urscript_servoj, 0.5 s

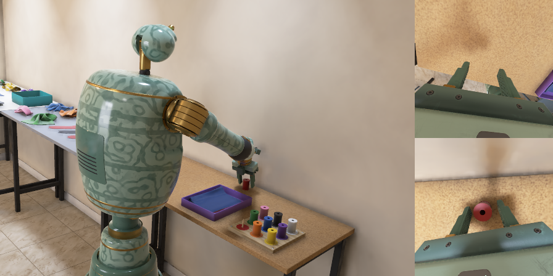R joints 66 3 -74 46 68 -74 56, 628 -49 15, 32 6 -94, 18 -98 0, 55. L joints 50 67 -49 120 114 -117 -90, 395 332 156, 1 -1 -100, 10 -100 1, 60. Torso joints 349. Base. Camera -836 -1204 754, 69 67 -28, 71 -70 8
servoj([1.1579, 0.0497, -1.2915, 0.7995, 1.1913, -1.2893, 0.9744]) # right
rq_move(128) # right
servoj([0.8783, 1.1663, -0.8530, 2.0870, 1.9874, -2.0449, -1.5627]) # left
rq_move(116) # left
set_torso([0.349])
set_base([0.000, 0.000, 0.0000])

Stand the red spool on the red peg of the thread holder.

servoj([1.1551, 0.0297, -1.2913, 0.7532, 1.1829, -1.2588, 0.9460]) # right
rq_move(127) # right
